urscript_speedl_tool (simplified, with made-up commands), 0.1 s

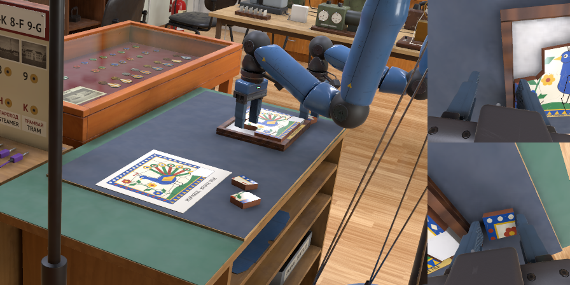R 379 655 1953, 0 100 0, 71 0 70, 51. L 158 611 1715, 0 100 1, 65 0 76, 56. Base. Camera 687, 4 37 93, 99 -10 0

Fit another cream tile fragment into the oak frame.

right: speedl(in_tool([0.000, 0.000, 0.000, 0.00, 0.00, 0.00]), a=5)
right: rq_move(116)
left: speedl(in_tool([-0.168, -0.227, -0.003, 0.00, -0.01, 0.03]), a=5)
left: rq_move(104)
set_base([0.000, 0.000, 0.00])
